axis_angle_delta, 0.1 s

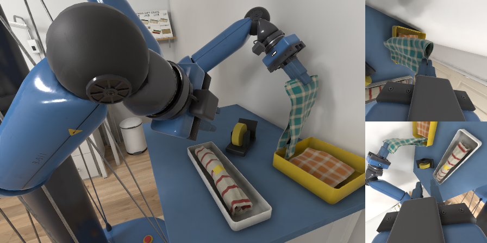R 438 -51 256, 28 76 -59, -20 -56 -81, 23. L 667 206 252, 55 -42 -72, 46 -57 68, 3. Base. Camera 479 -358 397, -26 87 -42, 97 24 -10

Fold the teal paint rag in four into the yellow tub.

right position: 0.0 0.0 0.0
left position: 1.2 -1.6 -0.2; rotation: 0.68 0.73 0.00 1.4; gripper: 0.0
base: 0.0 0.0 0.0
